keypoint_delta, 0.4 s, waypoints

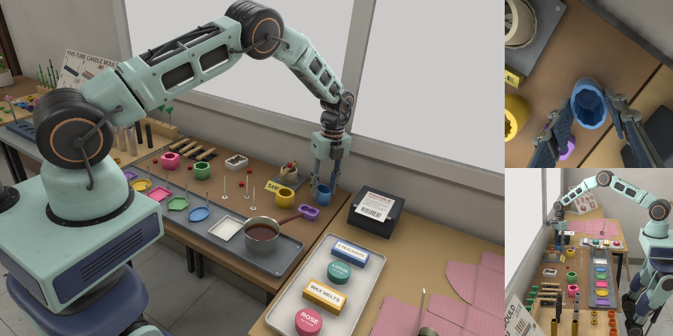R 234 588 862, 1 100 -1, 97 -1 25, 44. Base. Camera 634, 1 52 86, 100 -3 0

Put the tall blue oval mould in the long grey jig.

R484445496503499505495500498 B500500500
